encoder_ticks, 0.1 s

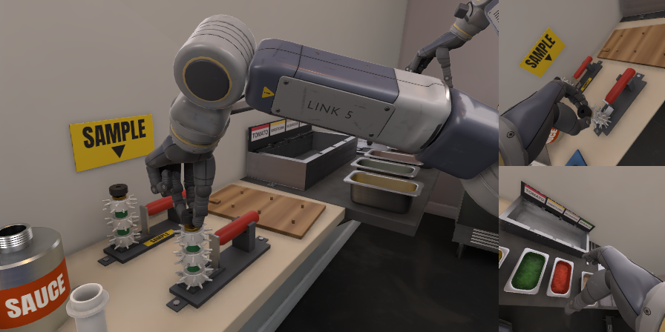R joints -62 89 51 102 -74 -99 -32, 485 -93 1098, 0 0 -100, 100 0 0, 96, tips 15 -12 123, 21 106 124, 4 106 125, -13 107 122, -28 104 102. L joints 80 77 -52 42 81 -79 -51, 437 678 931, 0 0 -100, -100 8 0, 21, tips 15 -28 124, 24 -64 125, 6 -65 125, -10 -41 57, -22 -41 52. Torso joints 521. Base. Camera 60 867 1133, 75 -58 -30, -61 -79 2
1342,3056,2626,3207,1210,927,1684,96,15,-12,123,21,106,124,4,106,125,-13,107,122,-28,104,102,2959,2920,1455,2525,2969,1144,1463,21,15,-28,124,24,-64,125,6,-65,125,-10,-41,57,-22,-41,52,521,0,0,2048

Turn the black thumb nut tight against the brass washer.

1342,3056,2626,3208,1209,927,1684,96,15,-12,123,21,106,124,4,106,125,-13,107,122,-28,104,102,2950,2928,1460,2498,2980,1129,1423,24,15,-26,124,24,-66,125,6,-66,125,-10,-41,58,-22,-41,53,521,0,0,2048
